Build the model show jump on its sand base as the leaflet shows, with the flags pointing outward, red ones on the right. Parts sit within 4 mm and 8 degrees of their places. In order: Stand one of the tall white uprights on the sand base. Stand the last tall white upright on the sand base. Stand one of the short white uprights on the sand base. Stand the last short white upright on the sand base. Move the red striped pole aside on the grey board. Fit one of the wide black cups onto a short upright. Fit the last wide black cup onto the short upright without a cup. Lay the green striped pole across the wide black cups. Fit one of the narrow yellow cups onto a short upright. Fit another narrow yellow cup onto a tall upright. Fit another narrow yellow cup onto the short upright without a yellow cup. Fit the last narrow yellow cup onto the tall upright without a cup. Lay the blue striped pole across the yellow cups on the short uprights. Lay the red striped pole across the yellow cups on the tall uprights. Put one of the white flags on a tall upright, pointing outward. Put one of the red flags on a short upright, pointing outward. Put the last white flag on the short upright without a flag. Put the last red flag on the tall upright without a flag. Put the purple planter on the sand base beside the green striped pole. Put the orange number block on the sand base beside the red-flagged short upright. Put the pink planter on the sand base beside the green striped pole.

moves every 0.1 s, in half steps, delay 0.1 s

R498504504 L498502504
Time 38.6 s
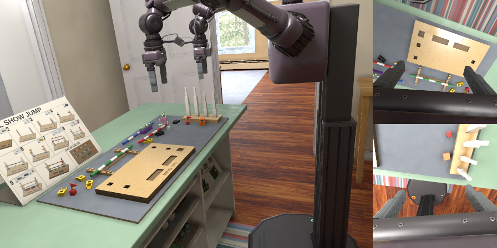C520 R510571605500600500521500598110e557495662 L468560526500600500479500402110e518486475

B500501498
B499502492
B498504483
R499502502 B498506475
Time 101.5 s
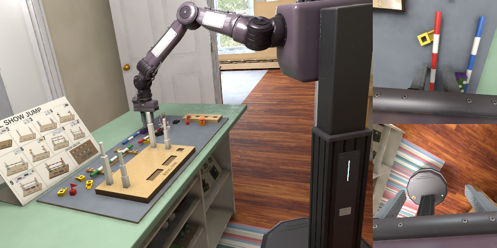C520 R638571647500600500599500514110e705494623 L440623595498600496410500543027e501506588

L499518502
L499534502
L497544501
L496546500
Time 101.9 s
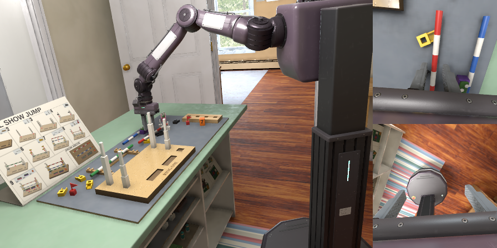C520 R638571647500600500599500514110e704494623 L440628595498600496410500543027e500510588

L496536500
L497524501
L499512502e504504509
hold
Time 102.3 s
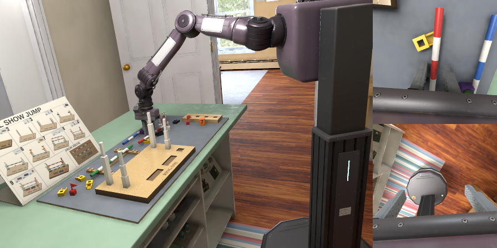C520 R637571647500600500599500514110e705494623 L440633595498600496410500543027e499514589

hold
L496506503500500500479
hold
hold
hold
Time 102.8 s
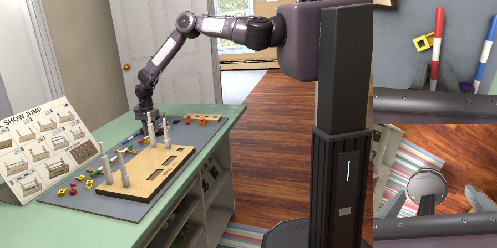C520 R637571647500600500599500514110e704494623 L440633595498600496410500543027e499514589

hold
hold
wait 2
L496500503
L496496503
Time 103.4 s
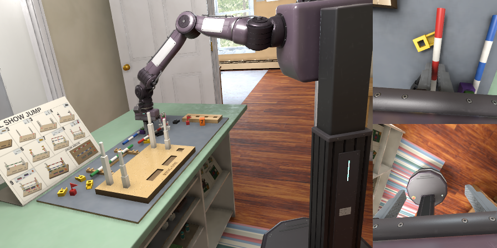C520 R637571647500600500599500514110e704494623 L440633595497600496410500543011e499514589

L499494502
L499494502
L496494503
L497496501
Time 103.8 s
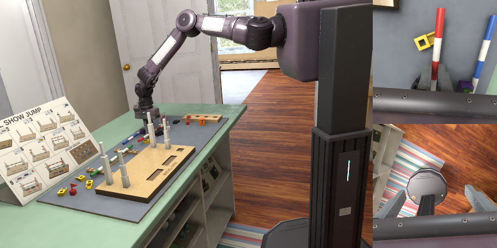C520 R637571647500600500599500514110e704494623 L440631595497600496410499543011e500512589

L503500499
L505502498
L506504497
L506504497
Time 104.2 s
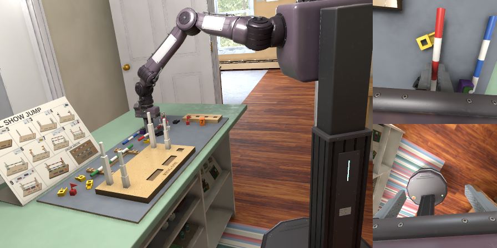C520 R637571647500600500599500514110e704494623 L441630594497600496410499543011e500511590

L504504500
hold
hold
hold
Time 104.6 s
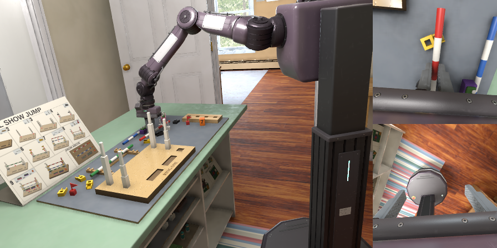C520 R637571647500600500599500514110e704494623 L442630594497600496410500543011e501510590

L497506501
hold
L497506501
L497506501
L497506501
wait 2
L497486501
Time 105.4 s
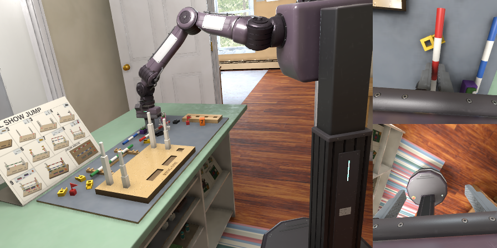C520 R637571647500600500599500514110e704494623 L442630593497600496410500543011e500510590

L500464500
L507440499499504497500
L523432494499510497500
L562460485501524498500
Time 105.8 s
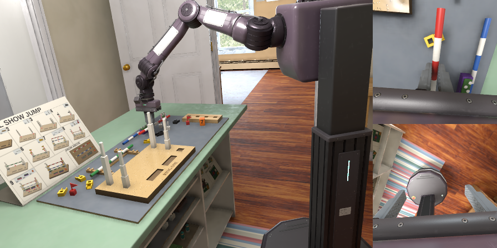C520 R637571647500600500599500514110e705494623 L445618593498600496411500546011e505500591

L600498473504540497500
L616518468504546497500
L616526468502546496500
L605536472500542496500
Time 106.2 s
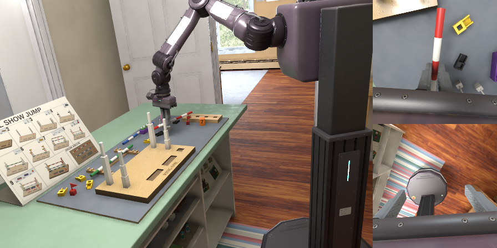C520 R638571647500600500599500514110e704494623 L469619586498600499431499572011e517494600

L586546478502534496500
L549550488502520496500
L515548497
L498534499
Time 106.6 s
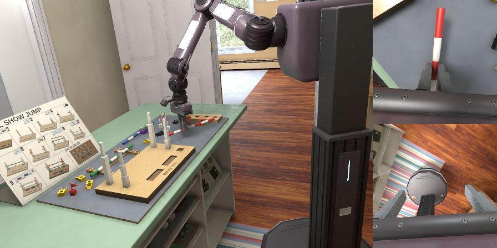C520 R638571647500600500599500514110e704494623 L481629583500600500444500583011e519499604

L496516503
L499506502
hold
hold
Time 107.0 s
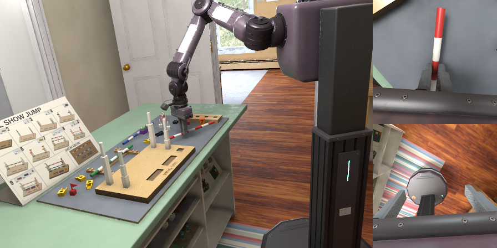C520 R638571647500600500599500514110e704494623 L481630583500600500444500583011e518501604

L496504503
hold
hold
hold
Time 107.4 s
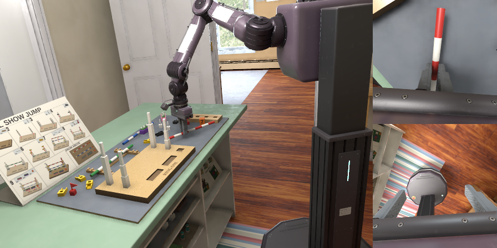C520 R637571647500600500599500514110e704494623 L481630583500600500444500583011e518501604

L499502502
hold
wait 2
L496506503
L497510501
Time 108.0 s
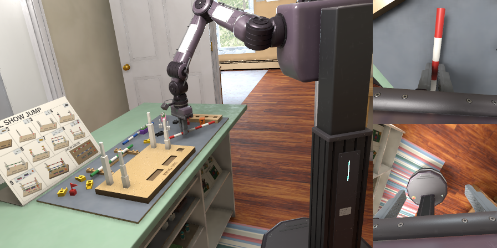C520 R637571647500600500599500514110e704494623 L481630583500600500444500583011e518500604

L497514501
L497516501
L497516501
L496514503
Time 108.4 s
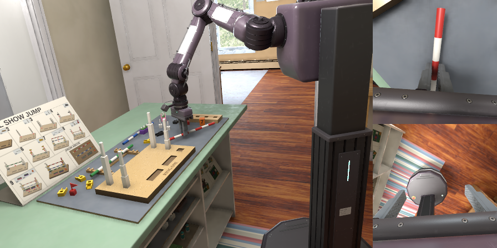C520 R637571647500600500599500514110e704494623 L481632583500600500443500583011e517503604

L496514503
L499514502
L499514502
L497514501
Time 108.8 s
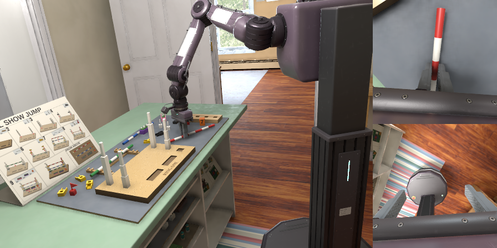C520 R637571647500600500599500514110e704494623 L481635583500600500444500583011e516504604

L497510501
hold
L497504501
hold
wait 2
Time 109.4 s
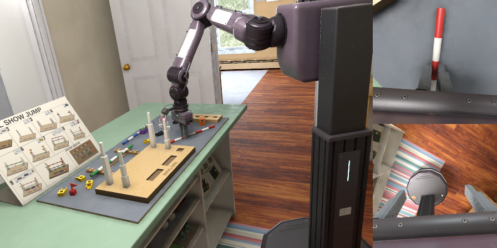C520 R637571647500600500599500514110e704494623 L481636583500600500443500582011e516505604

hold
hold
L499504502500500500513
hold
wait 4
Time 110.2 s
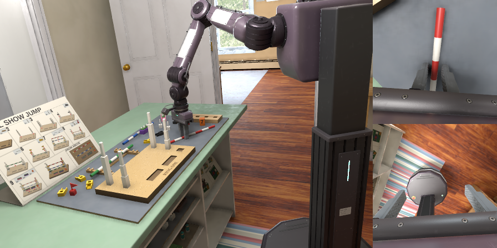C520 R637571647500600500599500514110e704494623 L481636583500600500444500583024e516505604

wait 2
L496484503
L495462506497500501513
L475444525493500510500
L449436546485500519500
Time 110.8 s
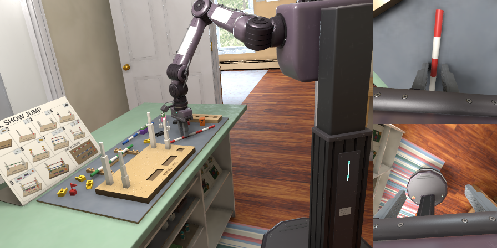C520 R637571647500600500599500514110e704494623 L481631583500600500444500583024e518501604

L427446566481500528500
L412466578475502534500
L413486579475502534500
L425502569480500530500
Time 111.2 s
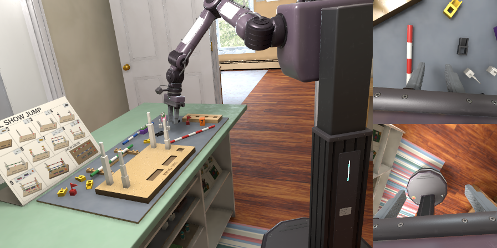C520 R638571647500600500599500514110e704494623 L464618598476596484444501583037e534501613

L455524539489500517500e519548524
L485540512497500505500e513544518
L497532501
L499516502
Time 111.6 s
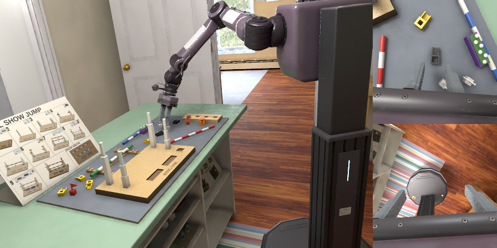C520 R637571647500600500599500514110e704494623 L456623605467591477444501583037e536510617

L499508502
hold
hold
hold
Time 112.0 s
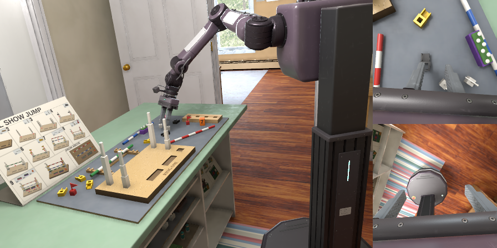C520 R638571647500600500599500514110e704494623 L457624605466591477444500583037e536511617

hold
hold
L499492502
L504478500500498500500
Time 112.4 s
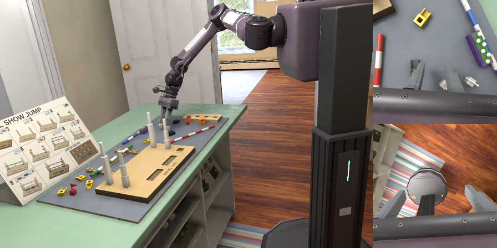C520 R637571647500600500599500514110e704494623 L457624605466591477444500583037e536510617

L528466494500490500500
L550466490500484500500
L553494489498482499500
L544528489498484499500e536514512
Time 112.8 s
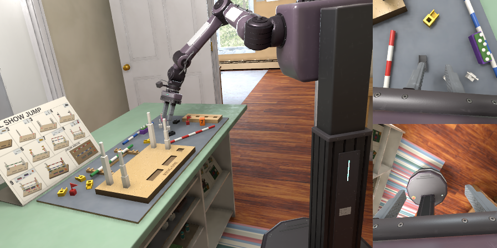C520 R638571647500600500599500514110e704494623 L464616603468591475437500578037e543503617

L523542494e530528516
L504538500e519526512
L496524503e511522508
L497514501e515512506
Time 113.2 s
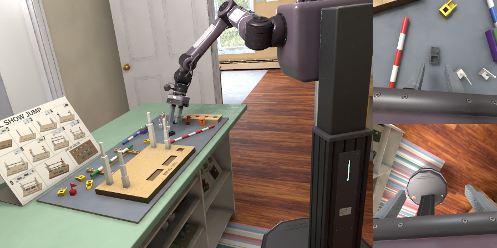C520 R637571647500600500599500514110e704494623 L469623602470591472433500574037e546510620

L499506502e514500503
hold
hold
hold
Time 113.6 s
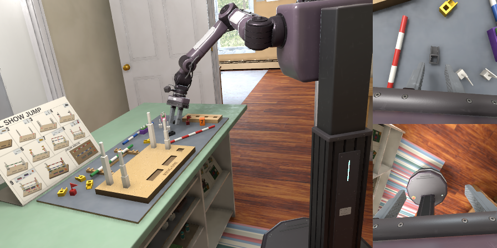C520 R638571647500600500599500514110e704494623 L469624602470591473433500574037e546511620

L495520502500496500500
L491536500500492500500
L487544495
L485544490500498500500e494534503
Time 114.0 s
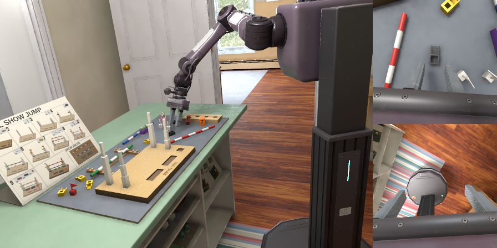C520 R638571647500600500599500514110e704494623 L468628602471591471431500572037e543515620

L487536491e500532504
L491522495e509524505
L496512500e510510503
Le506498501
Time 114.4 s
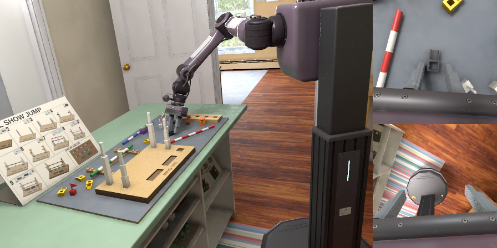C520 R637571647500600500599500514110e704494623 L466634600471591471430500572037e542522621

hold
L497504501500500500477
hold
hold
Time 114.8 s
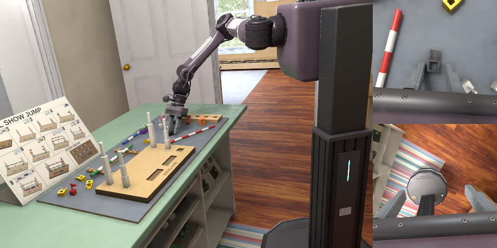C520 R637571647500600500599500514110e704494623 L466635600470591472430500572037e542522621

hold
hold
hold
hold
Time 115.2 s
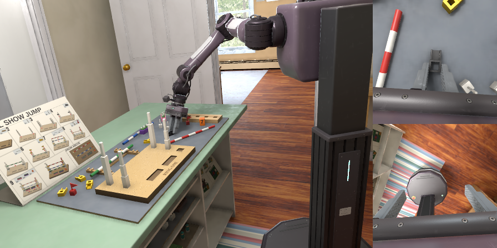C520 R637571647500600500599500514110e704494623 L466634600470591472430500572021e542522621

hold
L497486501500500500490
L497460501
L498428495498498499500
L498404483498496499500
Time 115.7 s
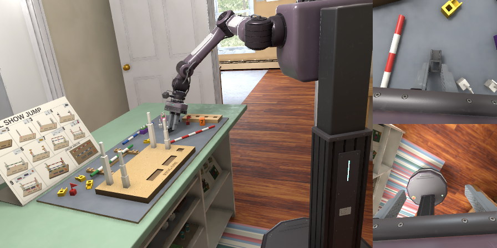C520 R637571647500600500599500514110e704494623 L466625599470591471430500572021e545515620

L496394469500494500500
L496396451500490500500
L495408432498486499500
L494420418499482497500
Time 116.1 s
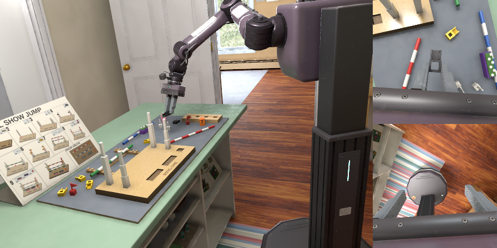C520 R638571647500600500599500514110e704494623 L466602588472591469425500566021e549500617

L492436403499480497500
L492448394498478499500
L494454391500478500500
L494460391500478500500
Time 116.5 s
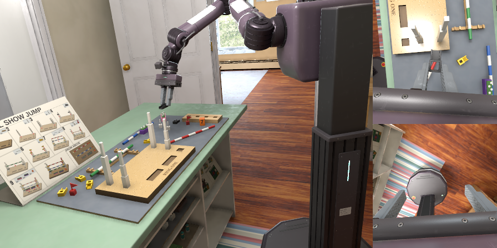C520 R637571647500600500599500514110e704494623 L465588565478591466416500554021e544493613

L495476398498480499500
L495494411497482501500
L496520448e473500488
L497538485500496500500e484506496
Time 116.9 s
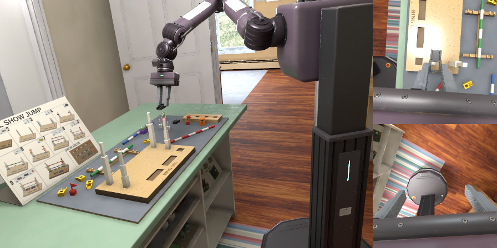C520 R637571647500600500599500514110e704494623 L465586547483591463410500543021e534491609

L496532503
L495518504
L498510504
hold
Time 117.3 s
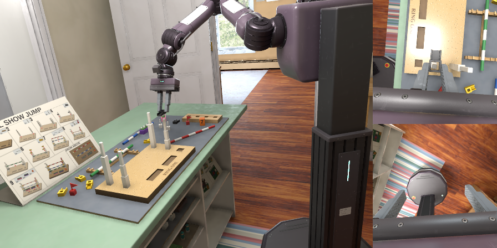C520 R637571647500600500599500514110e704494623 L465590547483591463409500542021e533493609

hold
L496504503
hold
hold
L497514505504502497500
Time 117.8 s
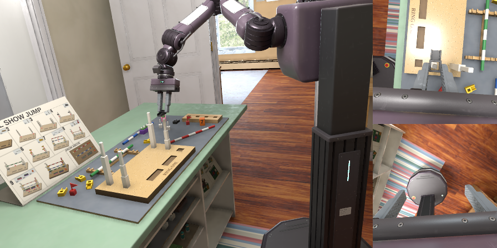C520 R637571647500600500599500514110e704494623 L465591547483591463409500542021e533493609

L498524508506502497500
L497528505505500498500
L498530504
L498540504
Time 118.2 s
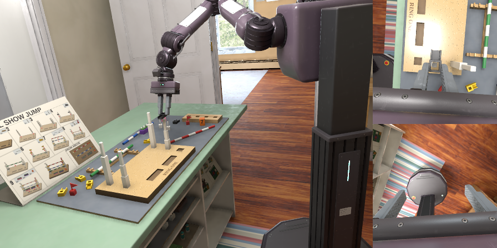C520 R637571647500600500599500514110e704494623 L465595547484593466410500543021e529494608

L497546501
L497532501
hold
hold
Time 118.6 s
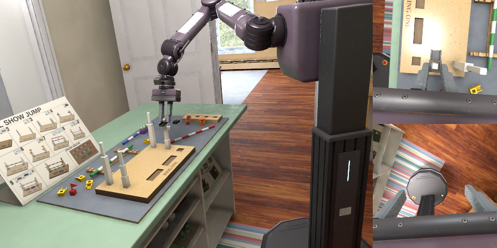C520 R637571647500600500599500514110e704494623 L465602548484593467410500543021e527498608

hold
hold
hold
L496506503
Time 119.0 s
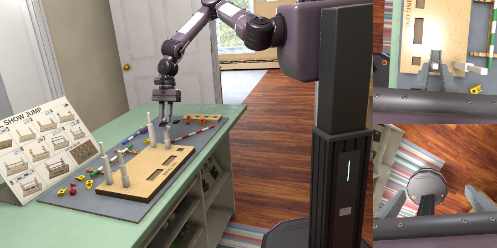C520 R638571647500600500599500514110e704494623 L465601548484593467410500543021e527498608

L496512503
L497514501
L497514501
L496516503
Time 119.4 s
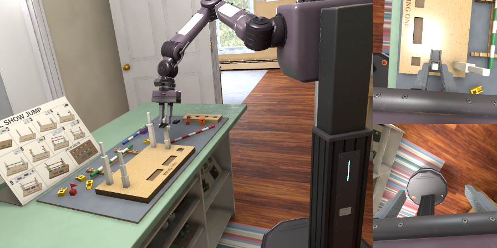C520 R637571647500600500599500514110e704494623 L465603548484593466410500543021e526499608

L498516504
L498514504
L497514501
L497516501
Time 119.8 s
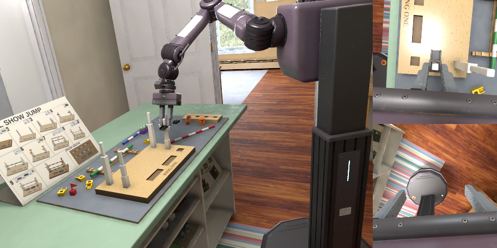C520 R637571647500600500599500514110e704494623 L465606548484593466410500543021e525500608

L497516501
L497514501
L497514501
L498514504
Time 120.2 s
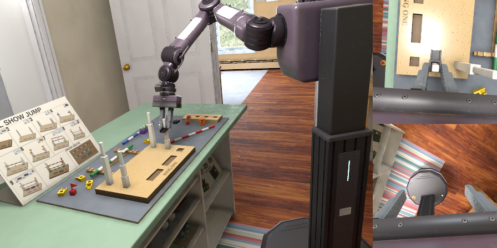C520 R637571647500600500599500514110e704494623 L465609548484593467410500543021e524502608

L498514504
L497516501
L497516501
L497514501
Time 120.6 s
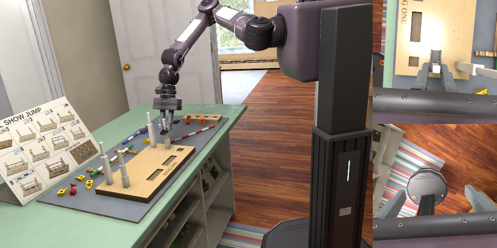C520 R637571647500600500599500514110e704494623 L465611548484593466410500543021e523503608

L497514501
L498516504
L498516504
L497514501
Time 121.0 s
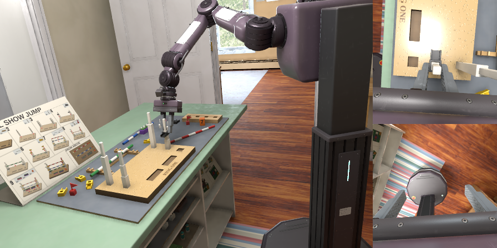C520 R637571647500600500599500514110e704494623 L465614548484593467410500543021e522505608

L497514501
L497514501
L497514501
L499516502
